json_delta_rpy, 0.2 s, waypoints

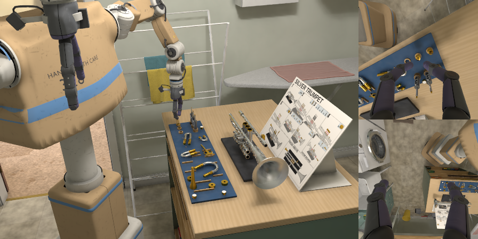R 296 -258 569, 0 0 -100, -57 82 0, 126, tips 0 -74 146, 0 74 147. L 70 596 83, -1 0 -100, -15 99 0, 20, tips 0 19 146, 0 -18 146. Base. Camera 728 -716 784, -40 80 -44, 91 42 -6

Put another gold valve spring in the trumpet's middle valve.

{"right": {"position": {"x": 0.1, "y": 0.1, "z": 0.0}, "rotation": {"roll": 0.1, "pitch": 0.0, "yaw": 0.0}}, "left": {"position": {"x": 1.3, "y": -0.1, "z": -0.7}, "thumb": {"thumb_x": 0.0, "thumb_y": -0.7, "thumb_z": -0.1}, "index": {"index_x": 0.0, "index_y": -0.1, "index_z": -0.1}}, "base": {"forward": 0.1, "left": -0.1, "turn_left": 0.0}}
